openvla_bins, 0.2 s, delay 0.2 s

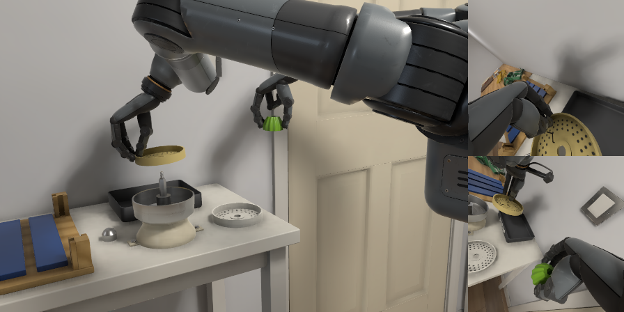R 95 -82 1054, 4 97 22, -89 -7 45, 42, tips 17 18 124, 26 76 125, 6 76 124, -14 43 56. L -215 -6 949, 5 97 22, 100 -6 4, 0, tips 17 -40 122, 24 -51 124, 6 -51 125, -13 -48 121. Base. Camera 344, -4 -97 -22

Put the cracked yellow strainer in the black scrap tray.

128 128 128 128 128 128 72 128 128 128 128 128 128 128 128 128 128 128 128 125 146 154 128 128 128 0 128 128 128 128 128 128 128 128 128 128 128 128 128 128 128
